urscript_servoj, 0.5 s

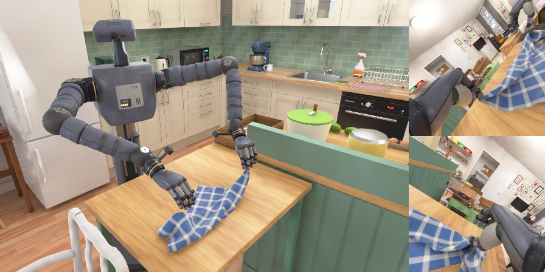R joints 87 22 -112 78 13 -32 99, 723 -27 116, 41 21 -89, 85 25 46, 31, tips 15 24 124, 21 70 125, 4 70 125, -12 70 121, -27 72 109. L joints -67 132 18 98 124 35 -17, 629 301 107, 53 -15 -84, -76 36 -54, 0, tips 9 -51 121, 20 -42 123, 4 -56 128, -13 -47 121, -28 -49 109. Torso joints 749. Base. Camera 1395 -362 679, -78 48 -40, 53 85 -2
servoj([1.5147, 0.3858, -1.9633, 1.3546, 0.2248, -0.5533, 1.7365]) # right
rq_move(173) # right
set_thumb([0.015, 0.024, 0.124]) # right
set_index([0.021, 0.070, 0.125]) # right
set_middle([0.004, 0.070, 0.125]) # right
set_ring([-0.012, 0.070, 0.121]) # right
set_little([-0.027, 0.072, 0.109]) # right
servoj([-1.1611, 2.3043, 0.3228, 1.7184, 2.1693, 0.6121, -0.2991]) # left
rq_move(255) # left
set_thumb([0.009, -0.051, 0.121]) # left
set_index([0.020, -0.042, 0.123]) # left
set_middle([0.004, -0.056, 0.128]) # left
set_ring([-0.013, -0.047, 0.121]) # left
set_little([-0.028, -0.049, 0.109]) # left
set_torso([0.749])
set_base([0.000, 0.000, 0.0000])

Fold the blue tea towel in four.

servoj([1.5860, 0.2586, -1.9855, 1.4711, 0.5256, -0.8731, 1.7012]) # right
rq_move(171) # right
set_ring([-0.013, 0.070, 0.122]) # right
set_little([-0.028, 0.071, 0.109]) # right
servoj([-1.1679, 2.2953, 0.3230, 1.6753, 1.9920, 0.5848, -0.1537]) # left
set_thumb([0.018, -0.072, 0.111]) # left
set_index([0.019, -0.033, 0.117]) # left
set_middle([0.005, -0.042, 0.121]) # left
set_ring([-0.013, -0.047, 0.122]) # left
set_little([-0.028, -0.050, 0.109]) # left
set_torso([0.750])
set_base([0.000, 0.000, 0.0001])
